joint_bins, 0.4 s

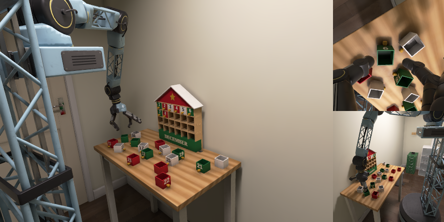R joints -20 79 22 83 115 -32 -50, 656 384 109, 10 -9 -99, 69 -71 14, 60, tips 0 -43 176, 30 123 158, 0 40 178, -30 125 157. Torso joints 859. Camera -294 -697 562, 78 57 -25, 57 -82 -7

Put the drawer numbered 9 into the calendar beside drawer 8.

125 137 121 128 119 137 139 101 128 128 128 128 128 128 128 128 128 128 128 128 128
